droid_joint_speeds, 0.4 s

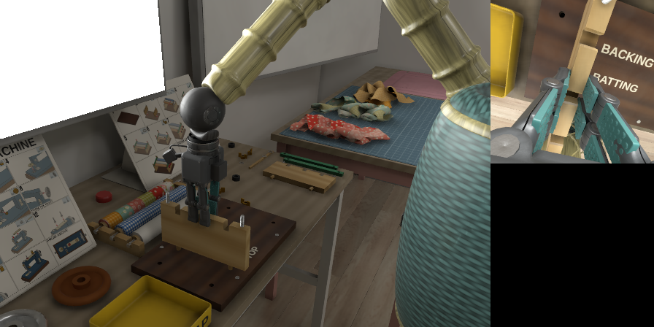R joints 142 -9 48 105 -31 -47 61, 561 217 898, 0 -1 -100, 12 -99 1, 18. Torso joints 500. Base. Camera 19 851 1394, 52 -75 -41, -81 -58 4

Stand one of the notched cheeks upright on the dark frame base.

[-0.08, -0.19, 0.02, -0.22, 0.02, -0.05, 0.05, 0.93, 0.000, 0.000, 0.000, 0.000]
